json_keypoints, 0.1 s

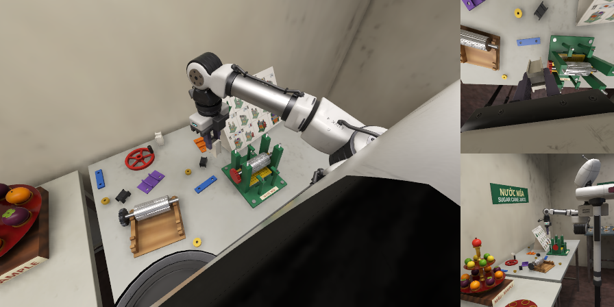R 596 -224 260, 0 0 -100, 27 -96 0, 27. Base. Head -34 49. Camera 234 -44 660, 55 -37 -75, -56 -83 0
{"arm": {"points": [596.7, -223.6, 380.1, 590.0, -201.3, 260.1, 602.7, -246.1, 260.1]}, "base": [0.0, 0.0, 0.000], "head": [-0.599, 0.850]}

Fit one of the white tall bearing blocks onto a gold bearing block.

{"arm": {"points": [560.3, -271.7, 385.1, 557.9, -261.7, 265.0, 559.6, -282.4, 265.1]}, "base": [-0.1, -0.2, 0.000]}
